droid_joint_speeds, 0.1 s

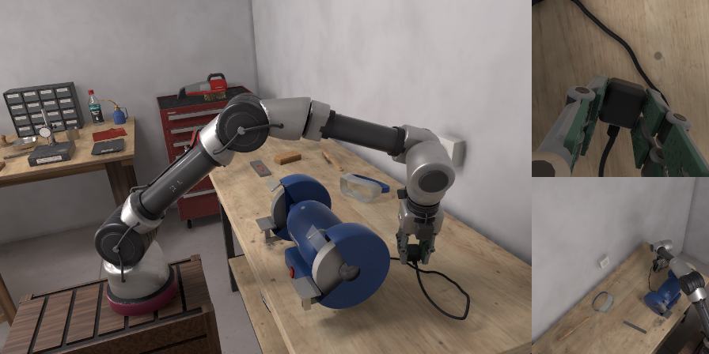R joints 113 44 63 15 72 -94, -14 -721 91, 22 -11 -97, -40 -92 1, 35. Camera -630 -206 646, 88 -24 -41, -30 -95 -8

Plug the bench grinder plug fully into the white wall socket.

[0.01, -0.52, 0.36, -0.03, -0.52, 0.43, 1.00]
